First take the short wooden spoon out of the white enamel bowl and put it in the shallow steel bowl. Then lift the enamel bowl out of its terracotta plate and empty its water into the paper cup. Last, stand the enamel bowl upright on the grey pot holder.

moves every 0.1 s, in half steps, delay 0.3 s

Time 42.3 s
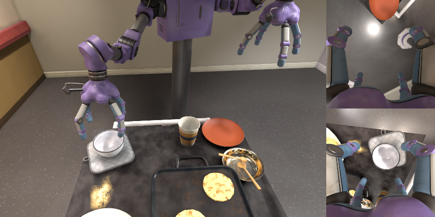C538 R446623384497597478559520579155t500413679i587500679m501587679r413500679 L608574439500600500400500501196t500610679i610500679m500390679r390500679

hold
hold
hold
hold
hold
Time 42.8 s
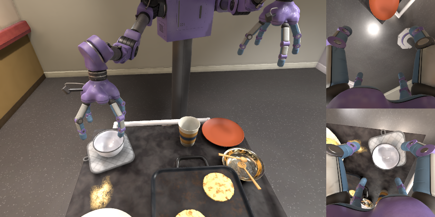C538 R446623384497597478559520579155t500413679i587500679m501587679r413500679 L608574439500600500400500501196t500610679i610500679m500390679r390500679

done
